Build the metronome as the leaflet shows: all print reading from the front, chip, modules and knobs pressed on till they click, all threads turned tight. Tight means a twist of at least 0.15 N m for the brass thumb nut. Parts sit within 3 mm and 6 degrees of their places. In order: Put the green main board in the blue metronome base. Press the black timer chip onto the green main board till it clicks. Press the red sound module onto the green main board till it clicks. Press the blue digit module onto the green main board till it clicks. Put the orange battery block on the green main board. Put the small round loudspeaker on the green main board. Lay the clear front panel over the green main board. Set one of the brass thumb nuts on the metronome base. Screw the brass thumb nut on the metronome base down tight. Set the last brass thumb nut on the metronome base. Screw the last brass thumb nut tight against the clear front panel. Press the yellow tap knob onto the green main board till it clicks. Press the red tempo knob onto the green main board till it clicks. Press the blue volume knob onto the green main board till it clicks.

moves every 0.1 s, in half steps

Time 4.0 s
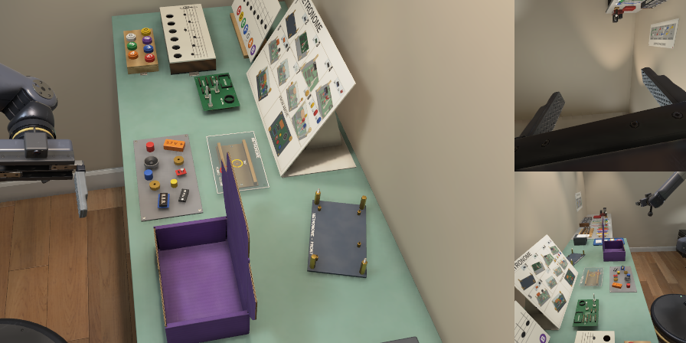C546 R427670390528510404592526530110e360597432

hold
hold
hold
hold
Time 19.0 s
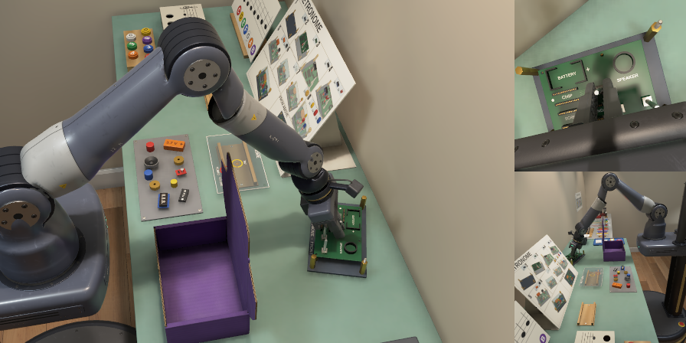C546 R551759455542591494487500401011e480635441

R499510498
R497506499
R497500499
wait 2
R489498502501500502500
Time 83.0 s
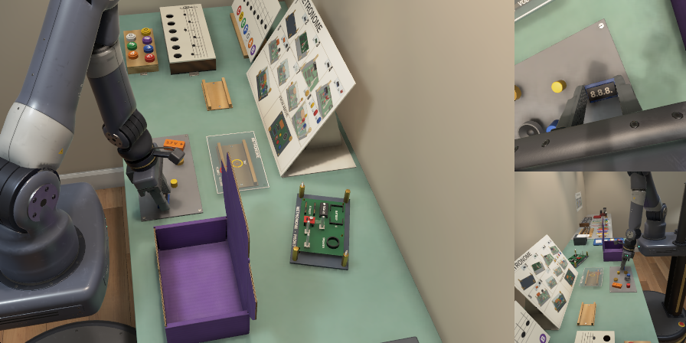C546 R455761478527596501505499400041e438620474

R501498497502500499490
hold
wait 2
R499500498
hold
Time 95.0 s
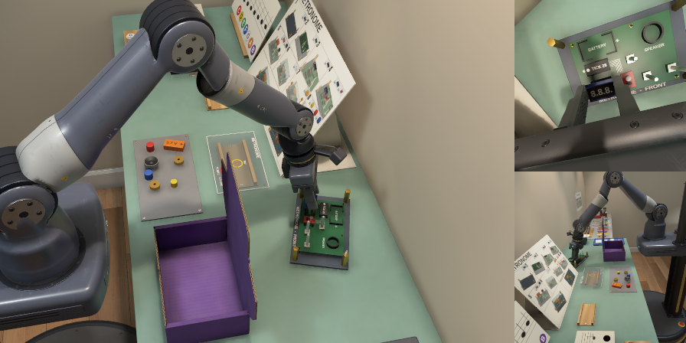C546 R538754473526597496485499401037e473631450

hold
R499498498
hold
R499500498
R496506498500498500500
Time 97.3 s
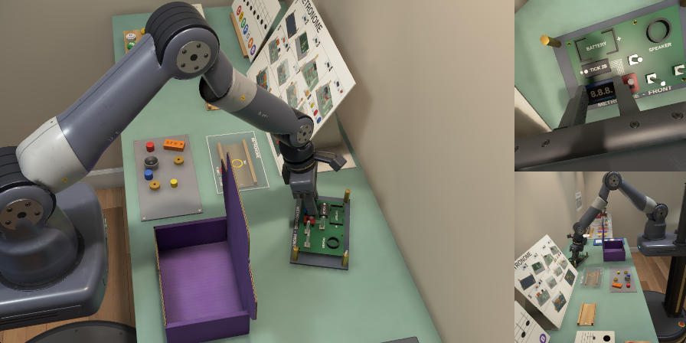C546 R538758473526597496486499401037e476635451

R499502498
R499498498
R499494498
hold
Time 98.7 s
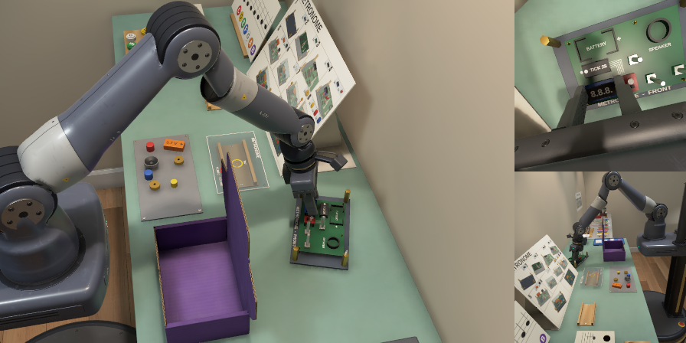C546 R538757473525597495486499401044e475634451

hold
R499498498
hold
hold
hold
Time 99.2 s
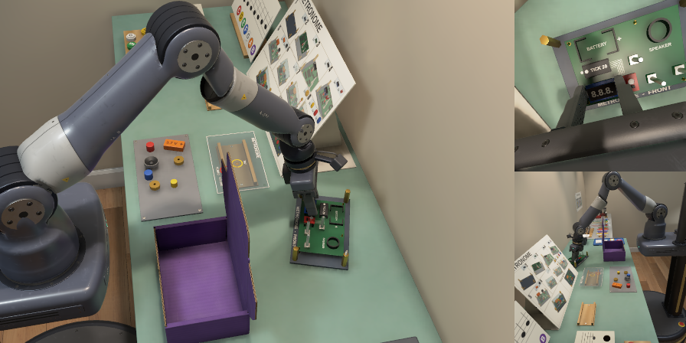C546 R538757473525597495486499401041e475634451

R499490498
R498482497
R497480492
R497486485500500500473
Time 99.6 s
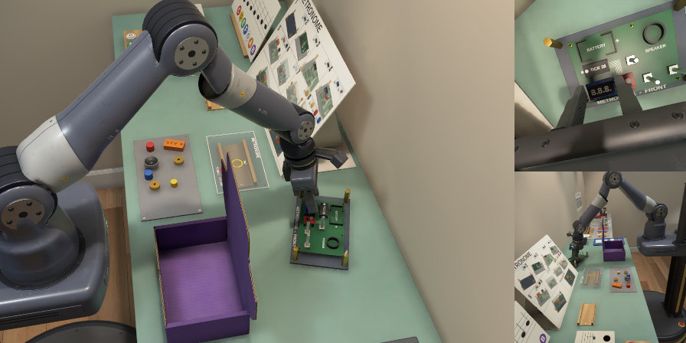C546 R538754472525597496486499401041e474632450

R496494469
R495498455
R497500456
R496502466
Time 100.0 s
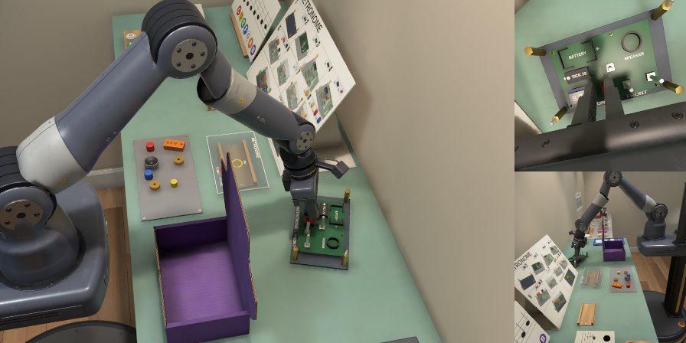C546 R537754464525597496486499401014e475630446

hold
R498498494
R499498498
hold
R499500498
R499504498502502499500
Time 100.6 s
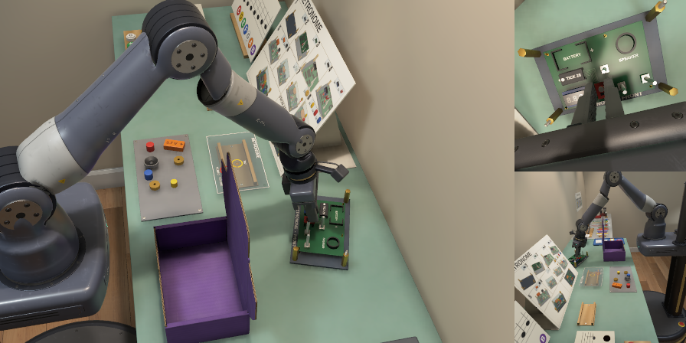C546 R537755463525597496486499401014e475630445

R499508498
R496510498
R497508499
R499504498
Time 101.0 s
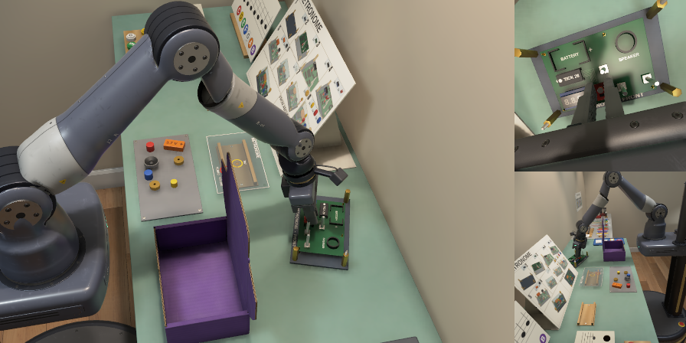C546 R537757462525597496485500401014e476631445

hold
R499498498
R497498499502500499486
hold
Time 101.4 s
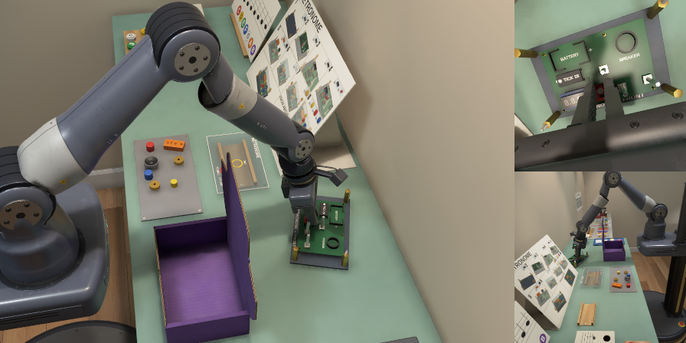C546 R537757462526597496485500401013e476631445

R499498498
hold
R499500498
R499506498
R501512497
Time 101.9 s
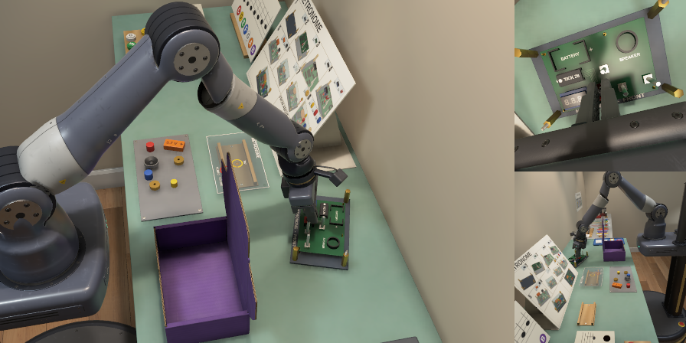C546 R537757463526597497485500401006e476631445

R502520499
R502526499
R503532498
R503538498
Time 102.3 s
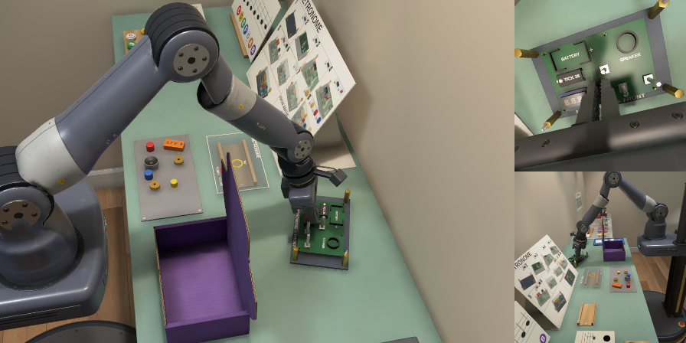C546 R537757463526596497486500401007e476632445

hold
R502536496498500501500
hold
hold
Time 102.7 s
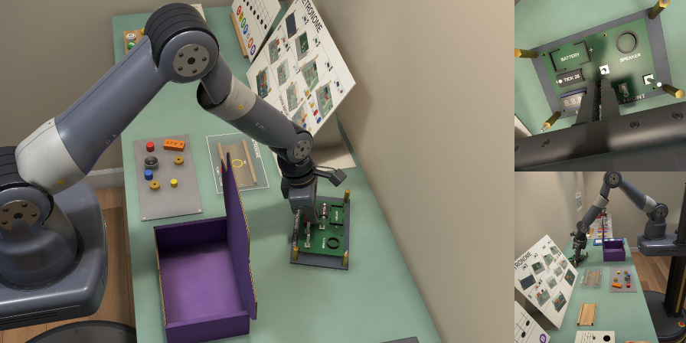C546 R537757463527596496486500401006e476632445

R501526497
R501518497
R499510498
R498502497
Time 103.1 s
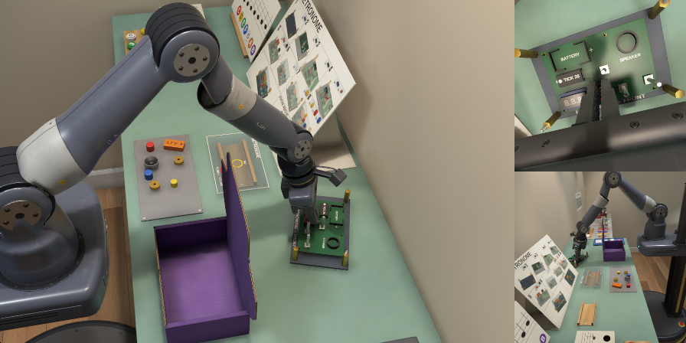C546 R537757463527596496486500401006e476632445

R498498497
R498494497
hold
hold
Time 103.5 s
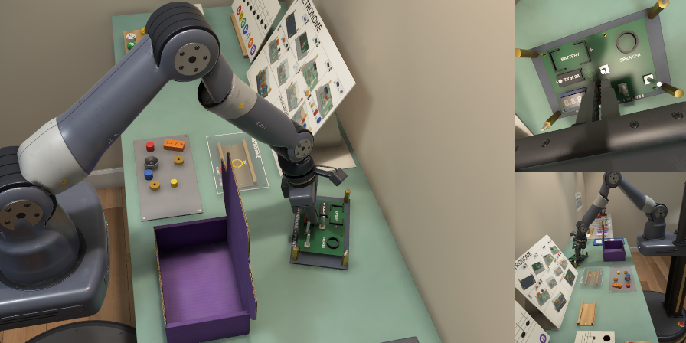C546 R537757463526596496486500401006e476631445

R499496498
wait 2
R499500498
R499502498
hold
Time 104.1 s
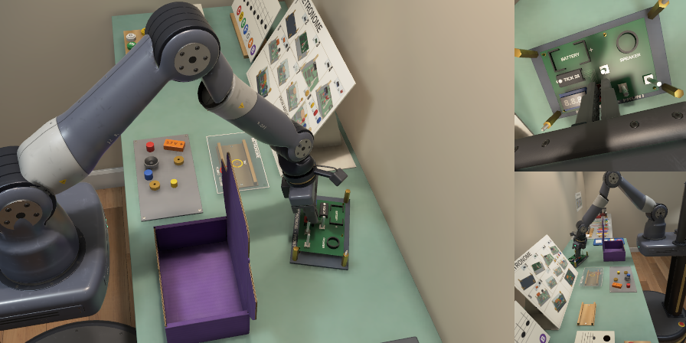C546 R537757463526596496485500401006e476631445

R496500498500500500510
R496500498500500500508
hold
hold
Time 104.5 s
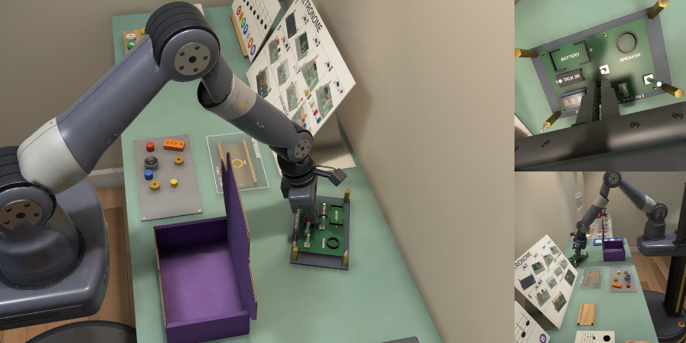C546 R537757463526596496485500401006e476631445

hold
hold
hold
hold
R499480498
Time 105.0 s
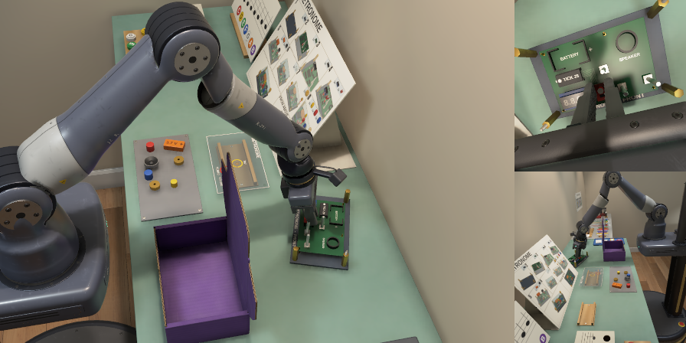C546 R537757462526596496485500401014e476631445

R497462499500498500500
R491464508502486499500
R481476522502474499540
R472482541502466499540
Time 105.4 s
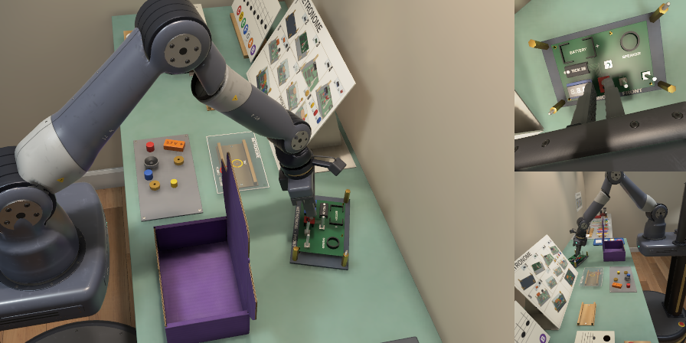C546 R535751465527596499495500400018e472627444

R465484555501462497540
R457488568501462497537
R451490577502462499500
R446494584502464499500
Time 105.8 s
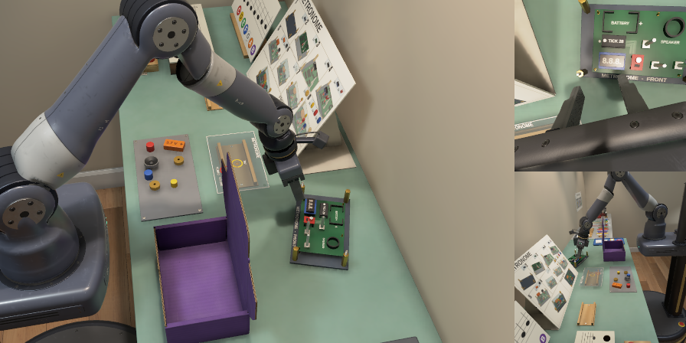C546 R527748479527596508524501403054e466623450

R438496586502464499500
R431498587502464499500
R427498584502464499500
R421500576502466499500
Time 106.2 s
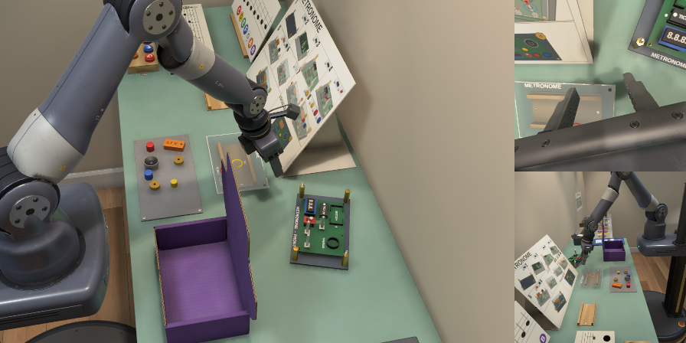C546 R512748498525596515549501413064e459622458

R415502571502466499500
R411504564503466498500
R407506559503464498500
R403508553502464499500
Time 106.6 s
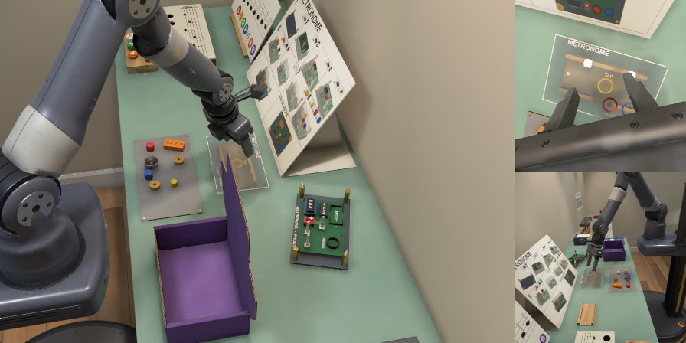C546 R493749512522595523570501429064e451621465

R401508547502464499500
R401510539502464499500
R402512534502464499500
R411512530502462499500
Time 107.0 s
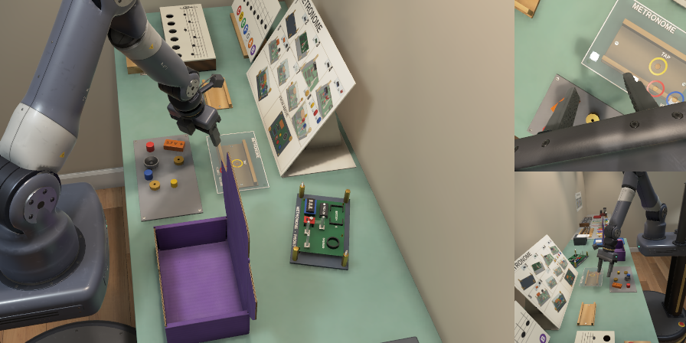C546 R472752521516595528586500450064e442620471

R421512526502462499500
R436514520502462499500
R451514517502466499500
R471516510502476499500
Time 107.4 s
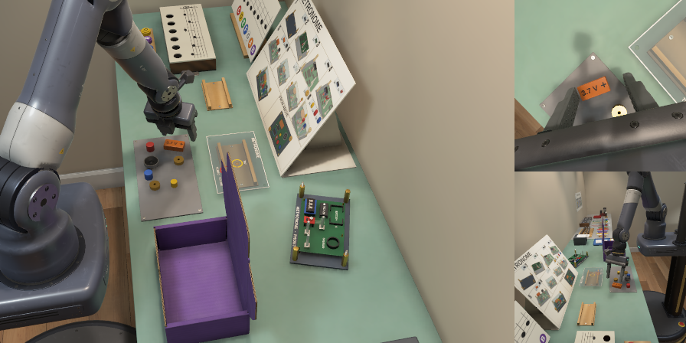C546 R458755526509594533597500475064e438621475

R486518505500484500500
R496512501500492500500
hold
hold
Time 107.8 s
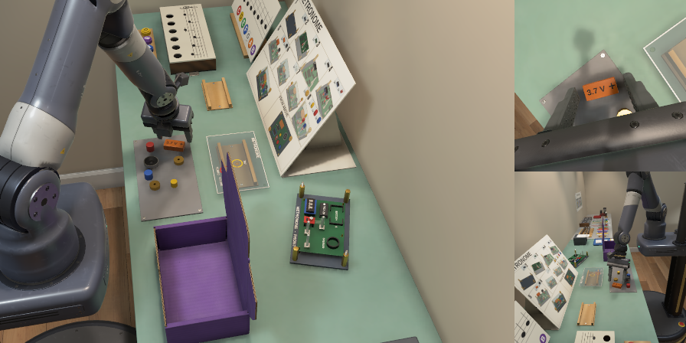C546 R456757527506594533598500482064e438623477

hold
R496508498501500502500
R493516497502500503500
R496520498
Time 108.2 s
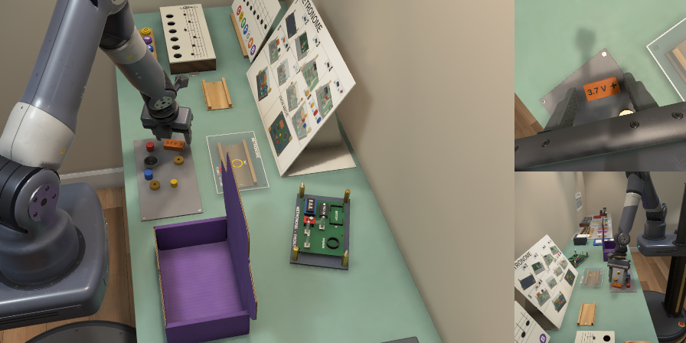C546 R455759527505594534598501482064e439625478

R499518498
R501510497
hold
hold
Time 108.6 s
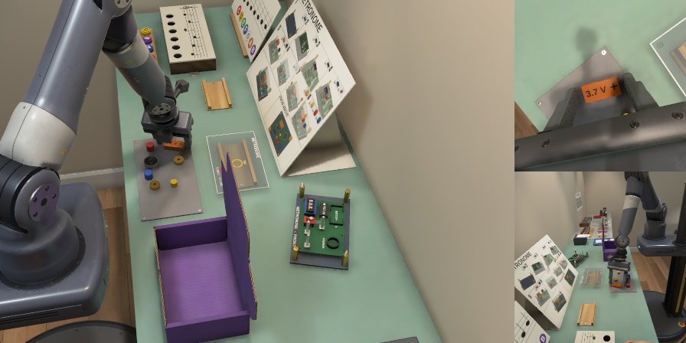C546 R455762527505594534598501482064e440627480

R499498498500500500460
R499500498500500500460
R499500498500500500460
R499498498500500500460
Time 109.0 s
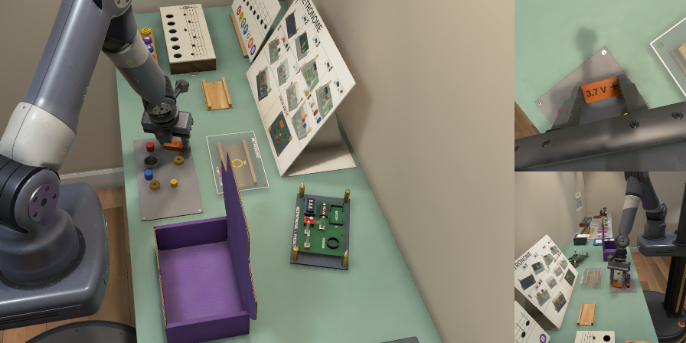C546 R455762527505594534598501482049e439627480

R499498498500500500490
R499498498500500500490
R501500497500500500490
hold
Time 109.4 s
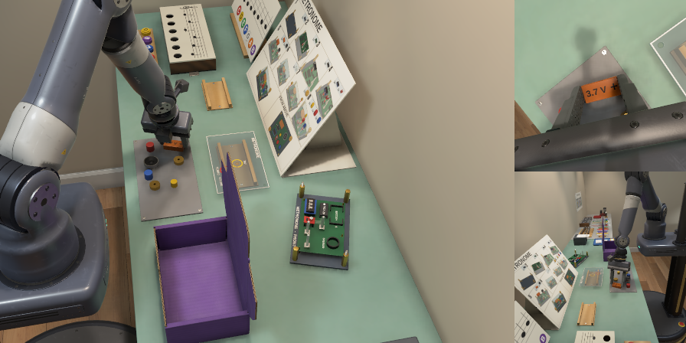C546 R455762527505594534598501482049e439627480

hold
hold
hold
R504484495501506502500
R515470490502512506500
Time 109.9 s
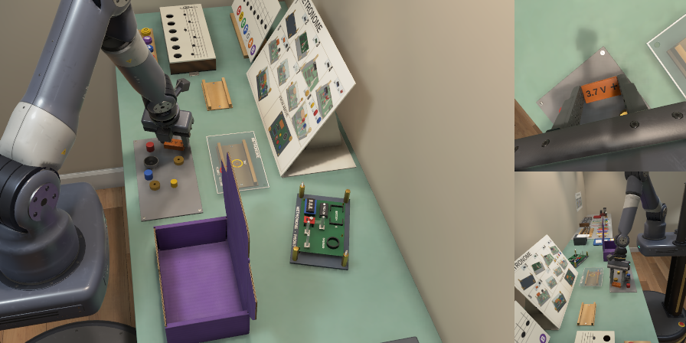C546 R456760526505594534598502479049e439626479

R533462477501522509500
R551462468501530509500
R564466458500534507500
R572472453498536508500
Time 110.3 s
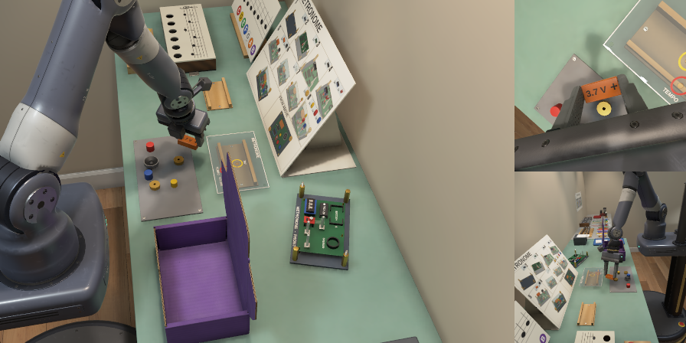C546 R468752519506594533590509458049e443620471

R578478451497538507500
R581482449498538504500
R585484446499536503500
R588484444499536503500
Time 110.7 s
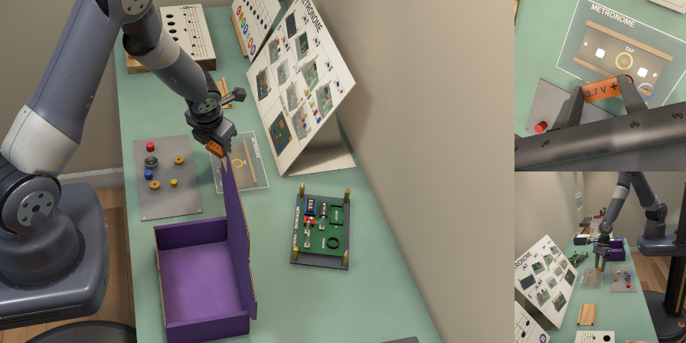C546 R486749509512595530575511435049e450618463

R590486443499538503500
R591490442498538501500
R593492441497538499500
R594492440497538499500
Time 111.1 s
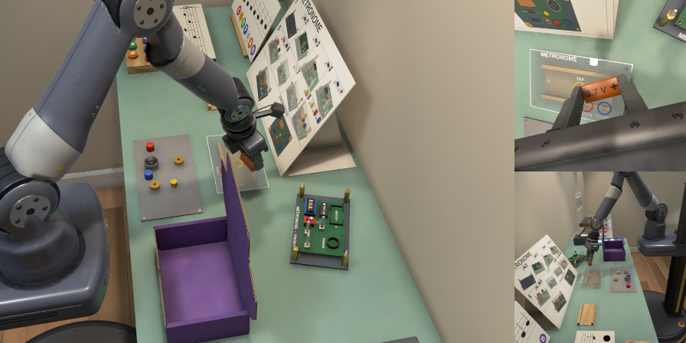C546 R506747497518595524553511416049e458619455

R593494441499536498500
R593496441499536498500
R593498441498536497500
R592500439497538495500
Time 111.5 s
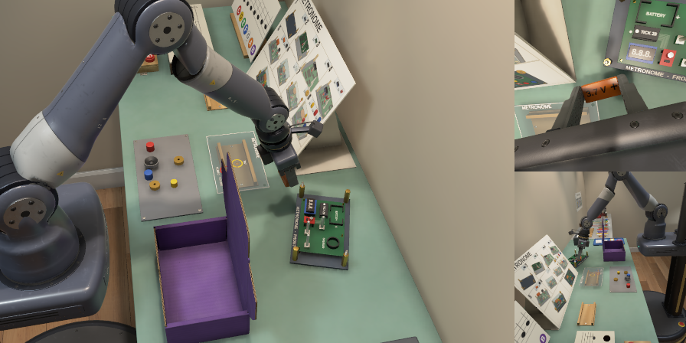C546 R527747485525595517529509405049e465622450

R590502440497538495500
R588502441497536495500
R582504446495536493500
R572508453493536493500
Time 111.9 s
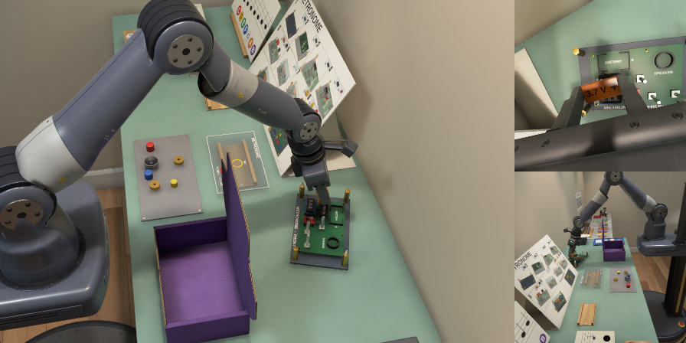C546 R546748473532595506502505400049e473629446

R554512463493532493500
R535514473494526495500
R517524486498516497500
R505532497
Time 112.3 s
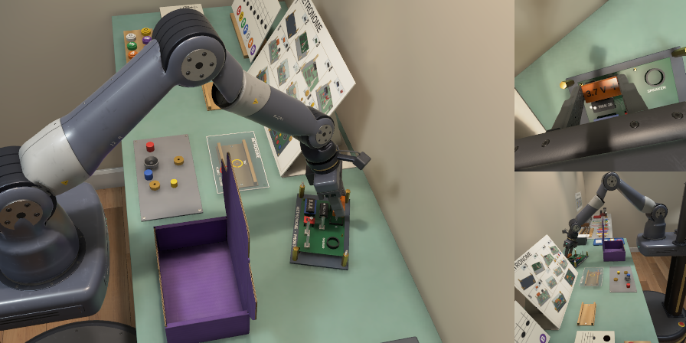C546 R552753468535594497486502401049e478635446

R500522500
hold
R497498499
hold
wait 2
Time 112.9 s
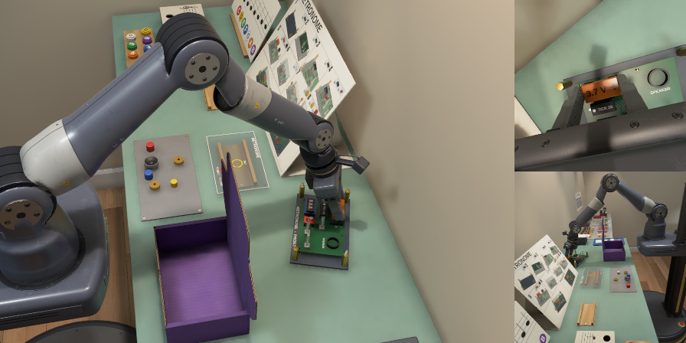C546 R552755469535594497486502401049e479637447

R497506499497500502500
R496514501494500502500
R497516499
R496512498
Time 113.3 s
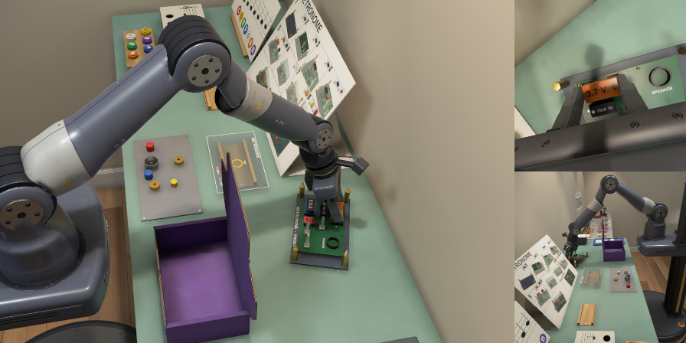C546 R552758469534594494486499401049e480639448

R498506497
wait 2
R497502499
hold
R499508498
R502514499
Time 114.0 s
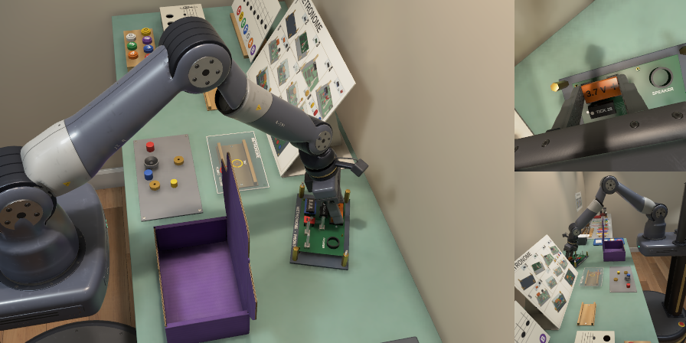C546 R552758469534594494486499401049e480640448

R502522499
R503524498
R503526498
hold
